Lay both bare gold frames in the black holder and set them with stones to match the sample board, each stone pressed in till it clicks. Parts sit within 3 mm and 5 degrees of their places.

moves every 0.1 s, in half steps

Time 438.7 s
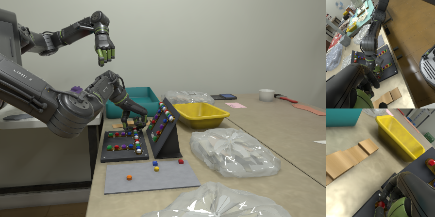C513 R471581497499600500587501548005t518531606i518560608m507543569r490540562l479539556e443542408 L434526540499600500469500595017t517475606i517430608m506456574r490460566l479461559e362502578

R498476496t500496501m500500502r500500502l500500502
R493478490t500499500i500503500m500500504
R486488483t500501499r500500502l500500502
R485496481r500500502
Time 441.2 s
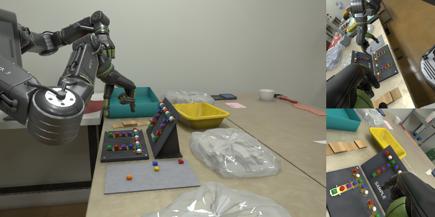C513 R464551459500600501574500567054t515499624i515594626m507543574r491540566l479539559e448532371 L434526540499600500468500595017t517475606i517430608m506456574r490460566l479461559e362502578

R480452379500482500500
R480460379498482501500
R479466377498484501500
R481480376501484502500
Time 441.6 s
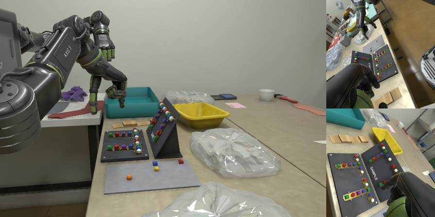C513 R460543433500600500565500576054t515499624i515594626m507543574r491540566l479539559e438525344 L434526540500600500468500595017t517475606i517430608m506456574r490460566l479461559e362502578

R481492381501482502500
R484506398500482500500
R487520421500484500500
R493526445498484501500
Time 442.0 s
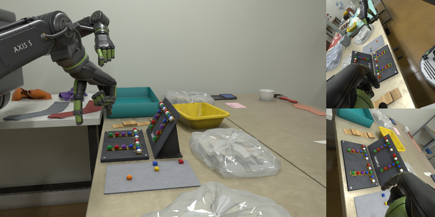C513 R456544412500600501555499584054t515499624i515594626m507543574r491540566l479539559e416514322 L434525539500600500468500595017t517475606i517430608m506456574r490460566l479461559e362502578

R496524468498486501500
R500514487500492500500
hold
hold
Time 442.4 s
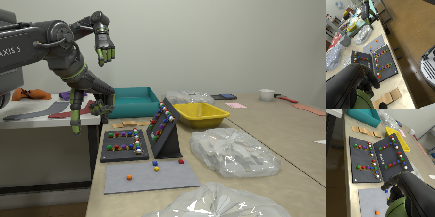C513 R456547408500600500549500587054t515499624i515594626m507543574r491540566l479539559e411511319 L434526539500600500468500595017t517475606i517430608m506456574r490460566l479461559e362502578

hold
R499500498
hold
hold
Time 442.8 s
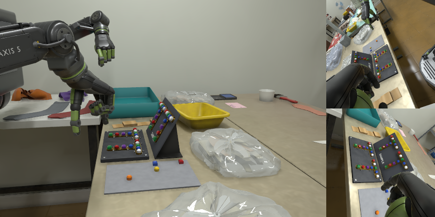C513 R456548408500600500549500587054t515499624i515594626m507543574r491540566l479539559e411511319 L434526539500600500469500595017t517475606i517430608m506456574r490460566l479461559e362502578

hold
hold
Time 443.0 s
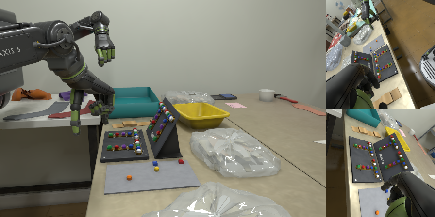C513 R456548407500600500549500587054t515499624i515594626m507543574r491540566l479539559e411511319 L434526539500600500469500595017t517475606i517430608m506456574r490460566l479461559e362502578

R500498500
done
